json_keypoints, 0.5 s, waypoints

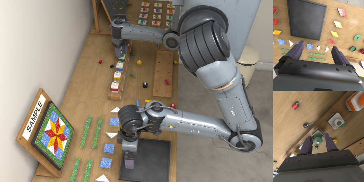R 364 -397 91, 0 0 -100, -55 -83 0, 44. L 220 290 209, 0 0 -100, 0 100 0, 94. Base. Camera 146 804 1119, 7 -67 -74, -99 -11 0
{"right": {"points": [364.2, -396.9, 211.4, 381.6, -370.5, 91.4, 346.6, -423.6, 91.5]}, "left": {"points": [220.3, 289.9, 328.7, 220.3, 346.9, 208.7, 220.3, 232.9, 208.7]}, "base": [0.0, 0.0, 0.000]}

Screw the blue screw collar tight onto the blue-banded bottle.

{"right": {"points": [364.6, -395.3, 230.1, 382.1, -369.3, 109.9, 346.8, -422.4, 110.2]}, "left": {"points": [220.3, 290.0, 328.7, 220.3, 347.0, 208.7, 220.4, 233.0, 208.8]}, "base": [0.4, -0.2, 0.000]}
